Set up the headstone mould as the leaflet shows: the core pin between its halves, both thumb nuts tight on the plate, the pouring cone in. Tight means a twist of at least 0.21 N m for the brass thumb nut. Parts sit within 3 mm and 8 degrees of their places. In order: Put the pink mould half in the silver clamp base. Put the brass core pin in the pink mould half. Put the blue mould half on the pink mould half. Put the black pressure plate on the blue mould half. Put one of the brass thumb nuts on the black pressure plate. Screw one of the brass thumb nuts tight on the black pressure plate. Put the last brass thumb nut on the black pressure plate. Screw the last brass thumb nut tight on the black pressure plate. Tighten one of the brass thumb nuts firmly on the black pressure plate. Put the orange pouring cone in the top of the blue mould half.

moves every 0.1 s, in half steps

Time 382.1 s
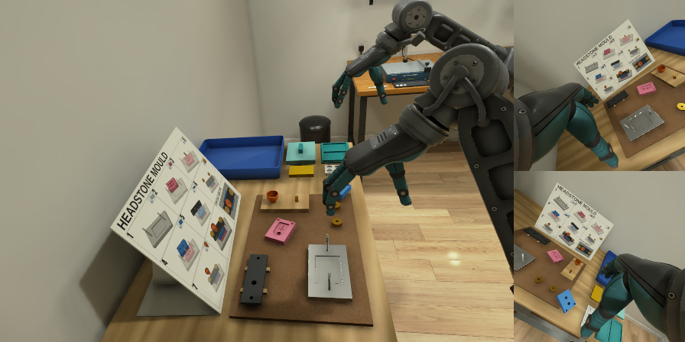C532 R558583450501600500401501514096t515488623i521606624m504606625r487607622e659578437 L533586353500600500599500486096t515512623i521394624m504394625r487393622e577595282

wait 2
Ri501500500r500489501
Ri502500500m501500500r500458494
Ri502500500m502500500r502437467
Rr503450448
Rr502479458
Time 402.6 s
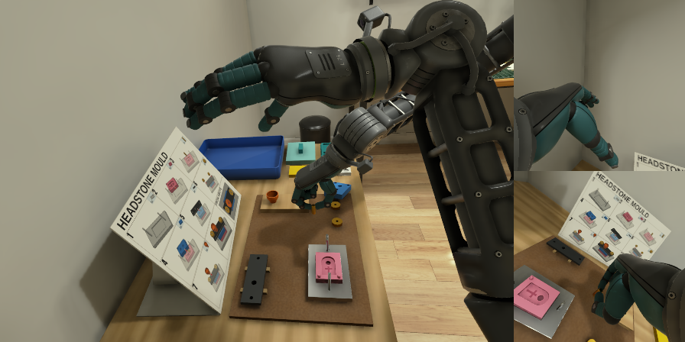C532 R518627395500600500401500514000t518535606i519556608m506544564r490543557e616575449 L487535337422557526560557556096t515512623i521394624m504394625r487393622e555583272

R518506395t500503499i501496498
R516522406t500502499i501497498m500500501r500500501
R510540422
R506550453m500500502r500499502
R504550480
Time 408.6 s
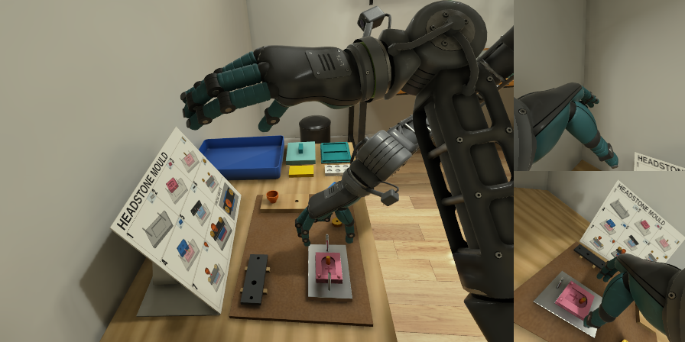C532 R522629378500600500400500508077t515500625i524592625m506594625r490540566e613583440 L487535337422557526560557556096t515512623i521394624m504394625r487393622e555584272

R525480579501436498500t500501500m500499500r501500500
R530492585501420498500t500506500i500494500m500496500r500500499
R524496577500422500500t500508500i499494500m500496500r500500497e517372585
R518498565497432500500t500501499i500499500m500497500r500500501e505394556
R513498556497438500500t500500499i500499500m500498500r500500501
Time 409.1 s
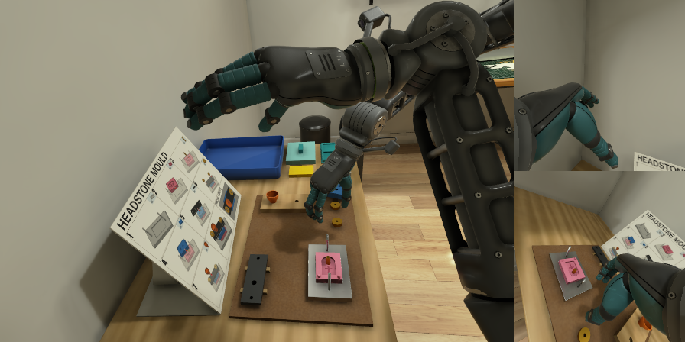C532 R528627396500600501412501452066t515508625i523587625m506590625r490540564e619555462 L487535337422557527561557556096t515512623i521394624m504394625r487393622e555584272

R514500551500440500500t500496500i500502500r500500502
R516500550500442500500t500498500
R514500548498440499500
R516500553498432499500
R518500557500422500500
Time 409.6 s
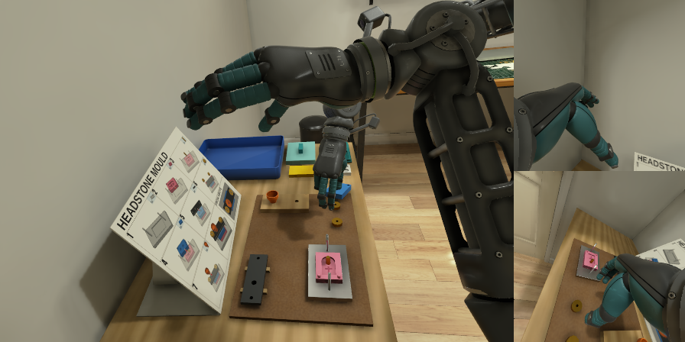C532 R533627412500600500457501410069t515504624i523589625m506589625r490540566e618548465 L487535337422557526560557556096t515512623i521394624m504394625r487393622e555583272

R520498564500416500500
R522498571500410500500
R525500576501406498500
R527502580501406498500
R526506584501410498500e455500491
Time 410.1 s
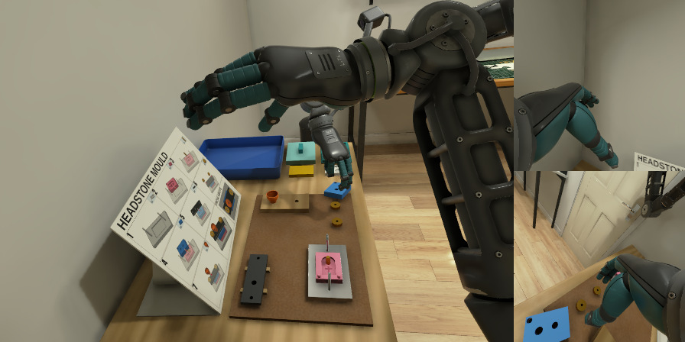C532 R539627431499600499537500407069t515504624i523589625m506589625r490540566e610552462 L487535337422557526560557556096t515512623i521394624m504394625r487393622e555583272

R527516586504416498500
R522526573504432498500
R517542545503456497500
R508546522503476500500
R504540508
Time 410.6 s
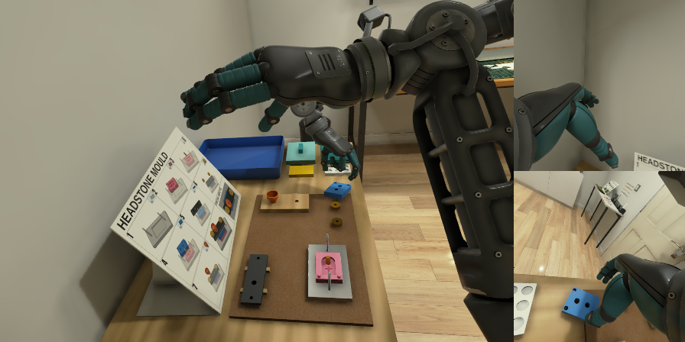C532 R543634446500600499578500438069t515504624i523589625m506589625r490540566e603554460 L487535337422557526560557556096t515512623i521394624m504394625r487393622e555584272

R502526501503498500500
hold
hold
hold
hold
hold
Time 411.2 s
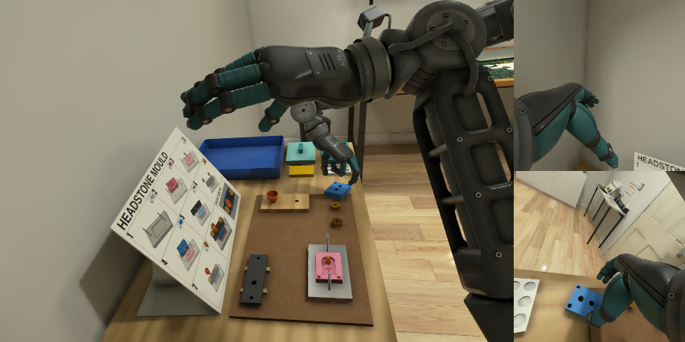C532 R543638446500600500579500438069t515504624i523589625m506589625r490540566e603555459 L487535337422557526560557556096t515512623i521394624m504394625r487393622e555584272

R499518507486494501500
R498536514471490504500
R499542510473492504500
R499540504482494503500
R497534500
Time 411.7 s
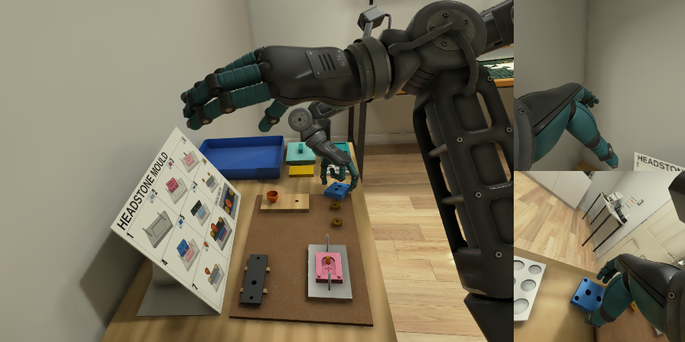C532 R543646447498598482582491444069t515504624i523589625m506589625r490540566e599560455 L487535337422557526560557556096t515512623i521394624m504394625r487393622e555584272

R498524499
R501512498
hold
R500500500
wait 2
Rt500505500i500495500m500495500
